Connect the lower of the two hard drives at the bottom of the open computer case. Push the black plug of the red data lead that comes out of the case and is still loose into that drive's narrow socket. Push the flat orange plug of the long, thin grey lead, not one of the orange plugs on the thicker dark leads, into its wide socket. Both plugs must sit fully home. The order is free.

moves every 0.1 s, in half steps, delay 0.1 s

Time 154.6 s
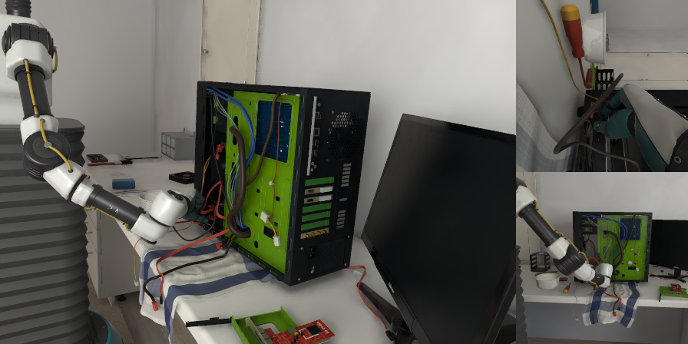C512 R464598527563556554454471584000t514538626i516552626m506545563r489543556l478542551e376546476

hold
hold
hold
hold
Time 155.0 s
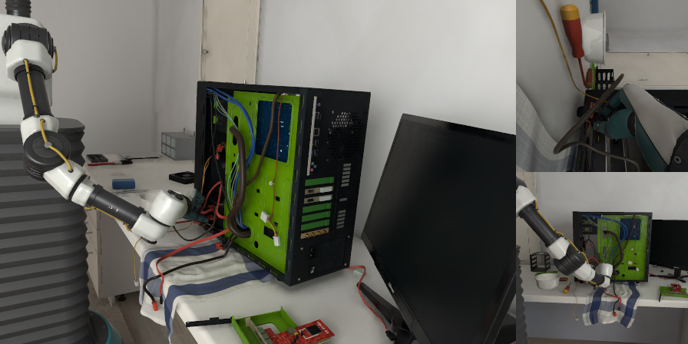C512 R464598527563556554454471584000t514538626i516552626m506545563r489543556l478542551e376546476

R502498504
R504498505
hold
R505496506
R504496508
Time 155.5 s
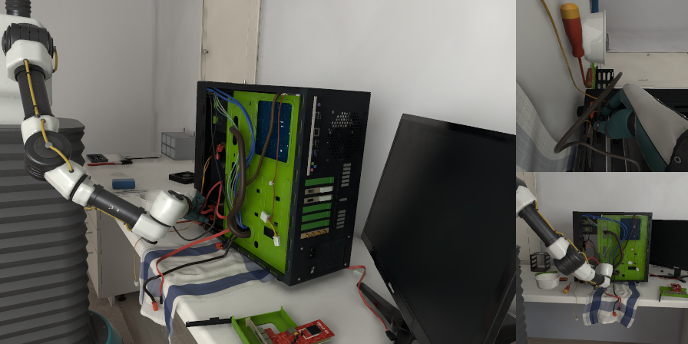C512 R465598527563556554454471584000t514538626i516552626m506545563r489543556l478542551e377546476

R504496508
R506496509
hold
R508498510
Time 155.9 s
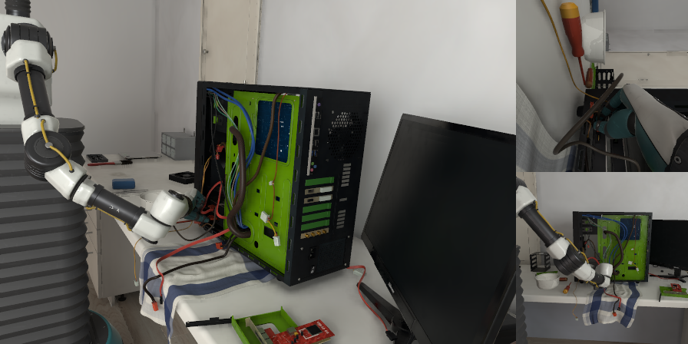C512 R465598527563557554454471584000t514538626i516552626m506545563r489543556l478542551e377546476

R508496510
R509496511
R501498503
hold
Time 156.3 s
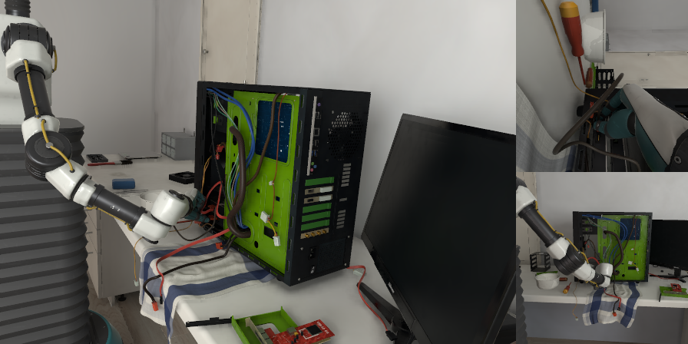C512 R465598527563557554454471584000t515538626i516552626m506545563r489543556l478542551e377547477

hold
hold
hold
R503498507
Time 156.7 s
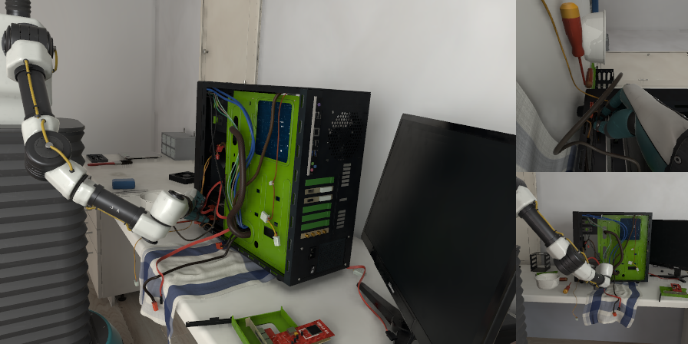C512 R465598527563556554454471584000t514538626i516552626m506545563r489543556l478542551e377546476

hold
hold
hold
R499496504
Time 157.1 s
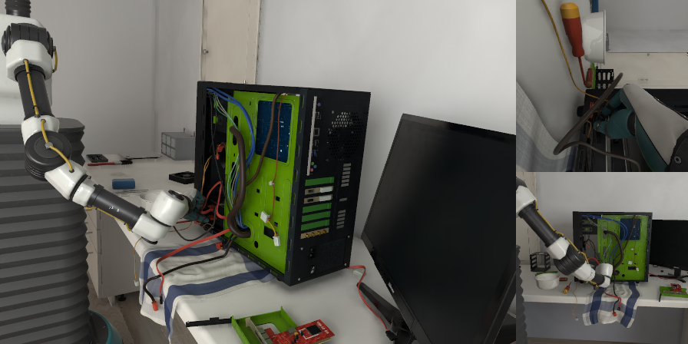C512 R465598527563556554454471584000t514538626i516552626m506545563r489543556l478542551e377546476

R498496503
R496498502
R496498499
R494498498
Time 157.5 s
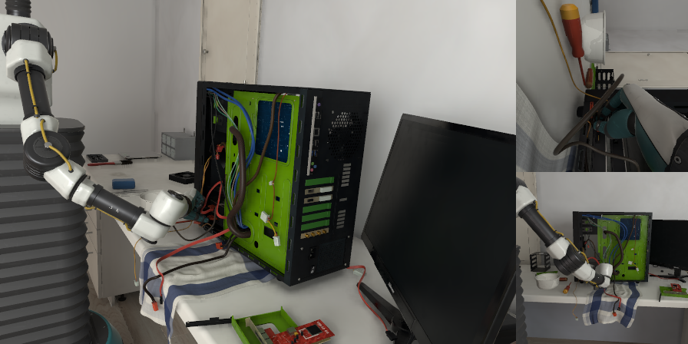C512 R464598527563556554454471584000t514538626i516552626m506545563r489543556l478542551e376546476

R494496498
hold
hold
hold
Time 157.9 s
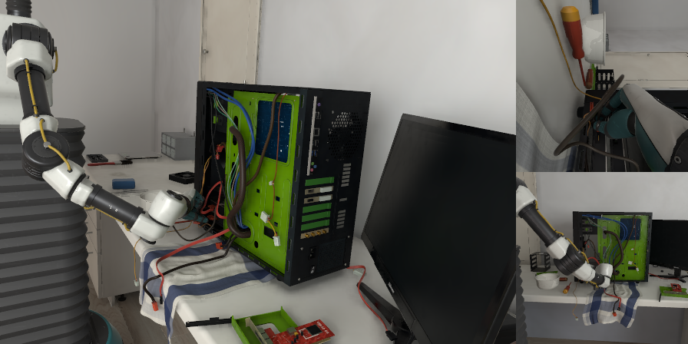C512 R464598527563556554454471584000t514538626i516552626m506545563r489543556l478542551e376546475

hold
R496498499t502513496i502490496m500500501r500500501
R497498498t501506498i501497499m500499505r501498503l500499501
R496496495t501497499i500506500m500498508r500498505l501499504
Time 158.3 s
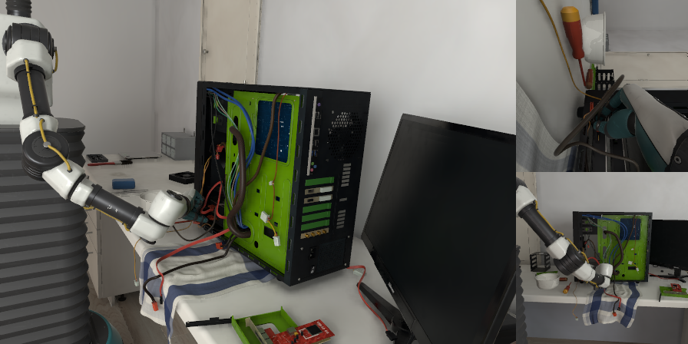C512 R464598527563556554454471584000t514538626i516552626m506545563r489543556l478542551e376546475

R497494493t501495499i499508500m500500506r500498509l501498505
R494492491t501494499i499507499m500500506r500499507
R490490490i498506499m500500502
R484486489t500498500i499505499m500500502r500500502l500500502
